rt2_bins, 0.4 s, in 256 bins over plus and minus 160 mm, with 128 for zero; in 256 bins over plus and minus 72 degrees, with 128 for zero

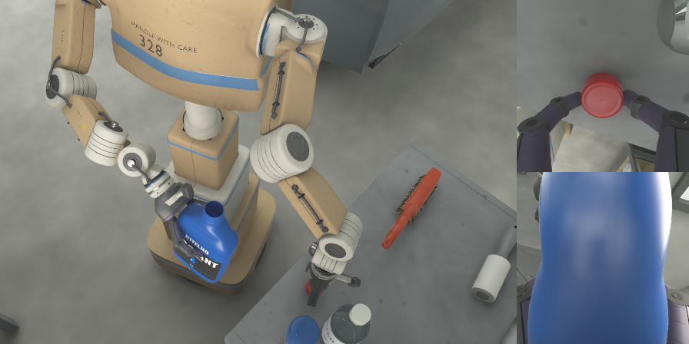R 442 242 210, 29 80 -52, 96 -23 18, 59, tips 0 -43 146, 0 33 146. L 385 501 35, 0 0 -100, 100 9 0, 40, tips 0 28 145, 0 -28 146. Camera 752 446 1137, -48 -16 -86, -38 92 5

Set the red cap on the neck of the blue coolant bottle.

0 127 127 128 126 128 128 167 128 128 128 128 128 128 123 113 190 124 129 138 205 128 128 128 128 128 128
